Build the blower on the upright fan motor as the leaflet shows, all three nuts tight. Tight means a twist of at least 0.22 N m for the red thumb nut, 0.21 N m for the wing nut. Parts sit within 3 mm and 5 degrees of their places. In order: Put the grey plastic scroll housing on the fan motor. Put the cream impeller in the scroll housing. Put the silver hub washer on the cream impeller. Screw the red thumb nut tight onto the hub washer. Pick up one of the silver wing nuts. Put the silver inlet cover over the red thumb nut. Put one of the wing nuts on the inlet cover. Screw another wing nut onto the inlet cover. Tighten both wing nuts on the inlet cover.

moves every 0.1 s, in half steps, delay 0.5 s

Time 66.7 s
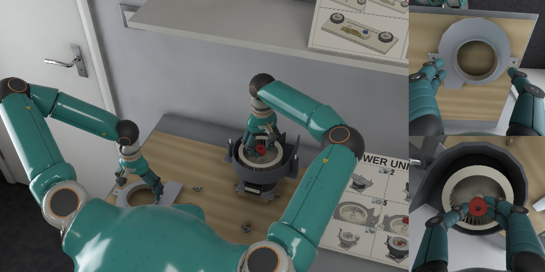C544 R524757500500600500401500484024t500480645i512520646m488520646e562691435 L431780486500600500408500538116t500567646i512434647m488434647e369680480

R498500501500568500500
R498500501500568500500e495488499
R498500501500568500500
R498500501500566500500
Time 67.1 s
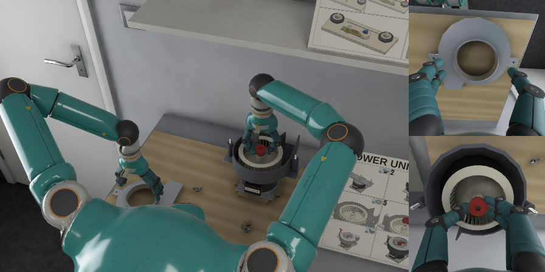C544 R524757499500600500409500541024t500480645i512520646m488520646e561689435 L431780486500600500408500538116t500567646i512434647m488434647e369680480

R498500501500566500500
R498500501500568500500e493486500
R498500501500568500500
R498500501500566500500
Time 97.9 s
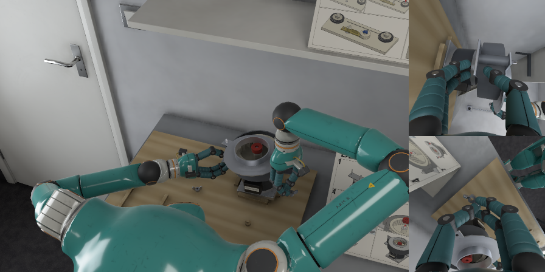C544 R537749455503599490414497449000t500498644i512505645m488496643e584681404 L496773504596510526509401507022t500520645i512481647m488481646e369765469

hold
Lt500495500i500506500m500504500
Lt500495500i500506500m500504500
Lt500495500i500506500m500504500
Lt500495500i500506500m500504500
Lt500495500i500506500m500505500
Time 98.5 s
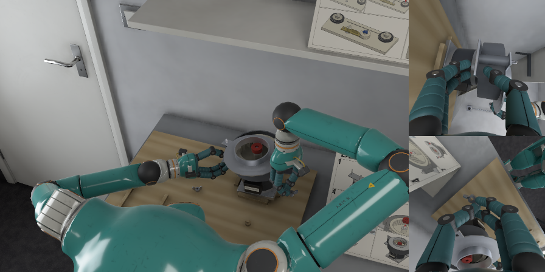C544 R537749455503599490414497449000t500498644i512505645m488496643e584681404 L496773504596510526509401507018t500518645i512483647m488483646e369765469

Lt500495500i500501499m500505500
Lt500500499m500505500
Lt500496498i500506498m500502499
Lt500485492i500516493m500511494
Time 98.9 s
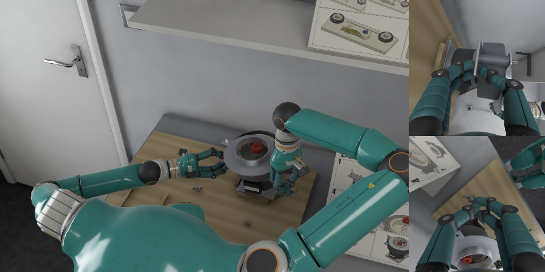C544 R537749455503599490414497449000t500498644i512505645m488496643e584681404 L497773504596510525509401507007t500512645i512489647m488487646e369765469

Lt500474485i500524489m500519489
Lt500471481i500526486m500523487
Lt500472482m500522488
hold
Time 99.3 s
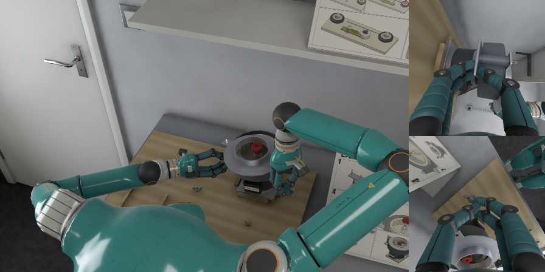C544 R537749455503599490414497449000t500498644i512505645m488496643e584681404 L497773504596510525509401507002t500510645i512491647m488491647e369765469

Lt500473483
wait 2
L497496499
L496494500
L494492501
L492492502
L492490502
L490490503e493496500
L489490505e492498498
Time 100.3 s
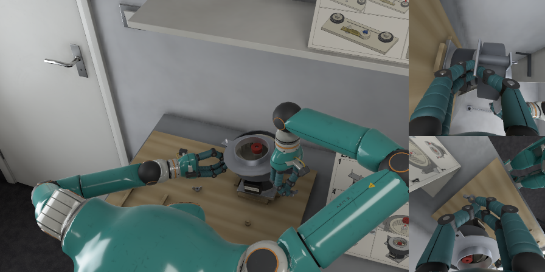C544 R537749455503599490414497449000t500498644i512505645m488496643e584681404 L497773504596511526509401507000t500507644i512491647m488491646e369765469

L487490506t500475484i500527485m500524487e491496496
L484490505e489492497
L483490506t500474483m500523488e489492497
Le487492498
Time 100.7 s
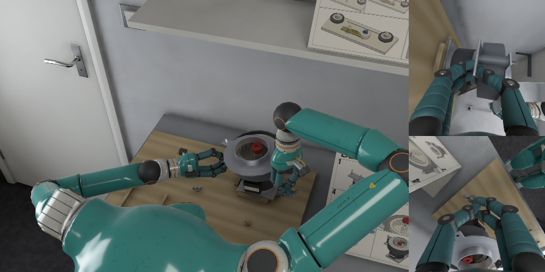C544 R537749455503599490414497449000t500498644i512505645m488496643e584681404 L497773504596511525509401508000t500506644i512491647m488491646e369764469

L484490508
L482492509
L480492510
L480492510
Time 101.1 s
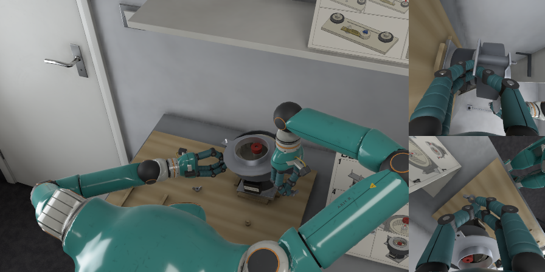C544 R537749455503599490414497449000t500498644i512505645m488496643e584681404 L496773504596511525509401508000t500506644i512490648m488490647e368765468

L480494510
hold
hold
hold
